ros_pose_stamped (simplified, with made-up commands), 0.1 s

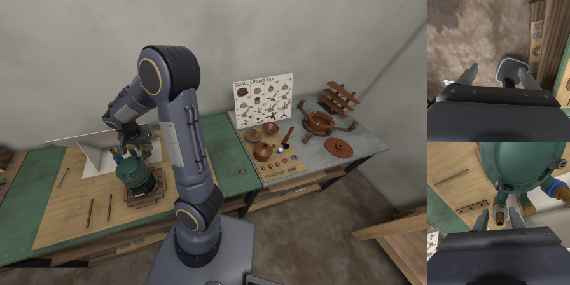R 390 -411 224, 4 -16 -99, 97 26 0, 45. L 436 400 324, 0 -1 -100, 26 -96 1, 92. Base. Head -76 52. Camera -10 -74 793, 14 -60 -78, -97 -24 0
right_pose: {position: {x: 0.3900, y: -0.4105, z: 0.2239}, orientation: {x: 0.606, y: 0.791, z: -0.052, w: 0.065}}
right_gripper: {position: 0.0452}
left_pose: {position: {x: 0.4359, y: 0.3998, z: 0.3243}, orientation: {x: 0.991, y: 0.133, z: -0.003, w: 0.004}}
left_gripper: {position: 0.0921}
base: {forward: 0.0000, left: 0.0000, turn_left: 0.000}
head: {pan: -1.333, tilt: 0.901}

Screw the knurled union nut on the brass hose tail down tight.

right_pose: {position: {x: 0.3899, y: -0.4106, z: 0.2234}, orientation: {x: 0.608, y: 0.794, z: -0.012, w: 0.014}}
left_pose: {position: {x: 0.4361, y: 0.3999, z: 0.3241}, orientation: {x: 0.991, y: 0.133, z: -0.003, w: 0.004}}
base: {forward: 0.0000, left: 0.0001, turn_left: 0.000}
